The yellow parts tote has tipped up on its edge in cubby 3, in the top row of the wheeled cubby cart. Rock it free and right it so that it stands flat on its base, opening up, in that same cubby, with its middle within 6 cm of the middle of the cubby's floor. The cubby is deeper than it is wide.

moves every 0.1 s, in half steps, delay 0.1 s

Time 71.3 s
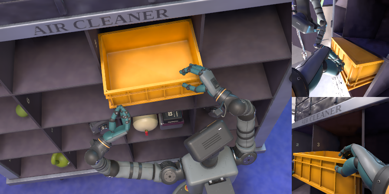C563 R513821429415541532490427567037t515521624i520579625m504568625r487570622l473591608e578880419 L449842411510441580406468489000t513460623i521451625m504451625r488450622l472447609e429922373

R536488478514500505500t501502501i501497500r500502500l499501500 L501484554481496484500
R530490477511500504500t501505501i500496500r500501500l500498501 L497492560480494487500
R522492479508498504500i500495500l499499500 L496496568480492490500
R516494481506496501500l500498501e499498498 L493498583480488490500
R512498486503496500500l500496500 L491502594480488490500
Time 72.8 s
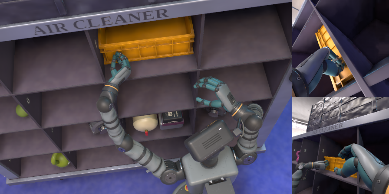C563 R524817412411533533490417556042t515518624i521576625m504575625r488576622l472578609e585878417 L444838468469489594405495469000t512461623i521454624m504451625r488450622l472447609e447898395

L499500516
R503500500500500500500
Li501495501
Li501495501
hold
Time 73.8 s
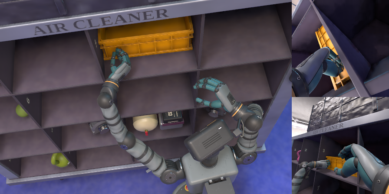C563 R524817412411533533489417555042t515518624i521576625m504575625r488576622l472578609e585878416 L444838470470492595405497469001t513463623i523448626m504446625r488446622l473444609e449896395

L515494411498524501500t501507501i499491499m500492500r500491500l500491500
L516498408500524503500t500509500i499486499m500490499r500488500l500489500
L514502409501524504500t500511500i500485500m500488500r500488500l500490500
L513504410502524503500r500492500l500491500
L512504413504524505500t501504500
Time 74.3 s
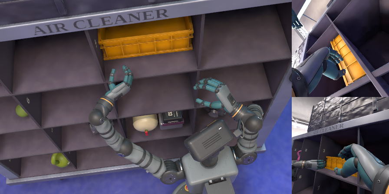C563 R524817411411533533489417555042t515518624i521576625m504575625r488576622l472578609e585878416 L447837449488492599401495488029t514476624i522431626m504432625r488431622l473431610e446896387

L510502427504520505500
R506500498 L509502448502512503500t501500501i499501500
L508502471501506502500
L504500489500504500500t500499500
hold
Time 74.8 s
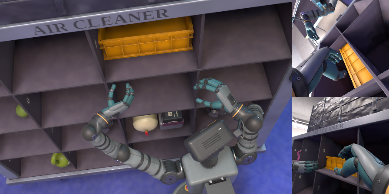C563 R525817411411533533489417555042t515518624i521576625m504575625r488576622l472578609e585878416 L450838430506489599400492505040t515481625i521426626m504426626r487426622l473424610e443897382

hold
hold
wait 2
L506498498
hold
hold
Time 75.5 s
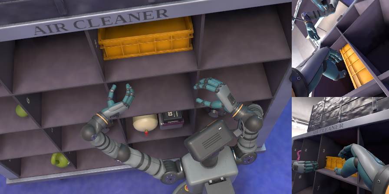C563 R525817411411533533489417555042t515518624i521576625m504575625r488576622l472578609e585878416 L450838430507489599400492506039t515480624i521426626m504426626r487426622l473424610e444897382

hold
hold
hold
hold
hold
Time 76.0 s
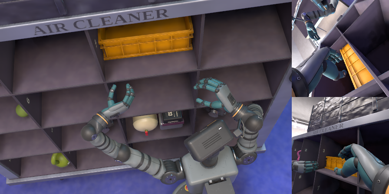C563 R525817411411533533489417555042t515518624i521576625m504575625r488576622l472578609e585878416 L450838430506489599400492506039t515480624i521426626m504426626r487426622l473424610e444897382

hold
hold
hold
hold
hold
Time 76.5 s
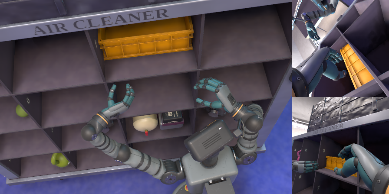C563 R525817411411533533489417555042t515518624i521576625m504575625r488576622l472578609e585878416 L450838430506489599400492506039t515480624i521426626m504426626r487426622l473424610e444897382

done
